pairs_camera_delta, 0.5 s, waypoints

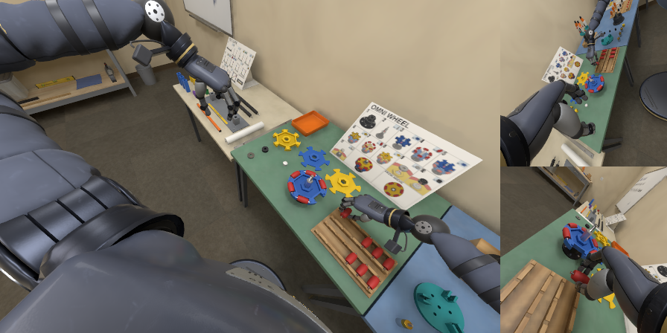R 369 176 632, -11 44 89, -56 -77 31, 19, tips 15 31 124, 24 65 125, 6 65 125, -10 41 58, -21 40 52. L -88 -151 467, 1 58 81, -98 -14 11, 49, tips 15 -15 124, 24 -79 126, 6 -79 125, -10 -41 66, -22 -40 59. Base. Camera 1522, 0 -58 -81

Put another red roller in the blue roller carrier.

R: position x=-71 y=-61 z=+27 rotation rx=+10.4 ry=-6.3 rz=+3.8 grip=-15 thumb thumb_x=+1 thumb_y=+13 thumb_z=-4 index index_x=-1 index_y=-6 index_z=-2 middle middle_x=+0 middle_y=-6 middle_z=-2 ring ring_x=-1 ring_y=+2 ring_z=-2 little little_x=+0 little_y=+0 little_z=+0 | L: position x=+0 y=+0 z=+0 grip=+1 thumb thumb_x=+0 thumb_y=+0 thumb_z=+0 index index_x=+0 index_y=+0 index_z=+0 middle middle_x=+0 middle_y=-1 middle_z=+0 ring ring_x=+0 ring_y=+0 ring_z=+0 little little_x=+0 little_y=+0 little_z=-1 | base forward=+0 left=+0 turn_left=+0.0
